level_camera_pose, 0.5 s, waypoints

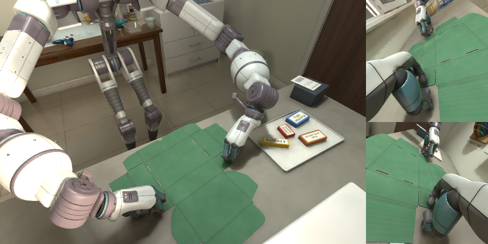R -137 640 263, 12 99 2, 95 -12 30, 6, tips 24 39 133, 26 77 135, 9 54 93. L 158 640 473, -7 99 -10, 59 13 80, 5, tips 24 -40 133, 27 -77 135, 8 -54 93. Base. Camera 1420, -3 69 72, 100 5 0
R466660316512599502595488530006t500500500i500500500m500500500 L539660368493599490559513580005t500500500i500500500m500500500 B500500500

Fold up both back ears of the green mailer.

R469660318511599503595489529006t500501501i500501501m501500500 L536660366492599489559513580006t500502501i499500501 B501501500
